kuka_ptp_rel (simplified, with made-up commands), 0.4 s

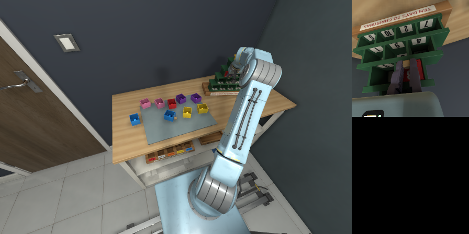R joints 48 46 15 61 -14 55 -39, 634 -439 187, 47 -14 -87, 27 96 0, 14. Torso joints 440. Base. Camera 14 160 625, 63 -21 -75, -32 -95 0

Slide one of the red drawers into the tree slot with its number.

PTP_REL {A1 -0.16, A2 -0.18, A3 -0.14, A4 0.20, A5 0.00, A6 -0.11, A7 0.38}
GRIP(28.6)
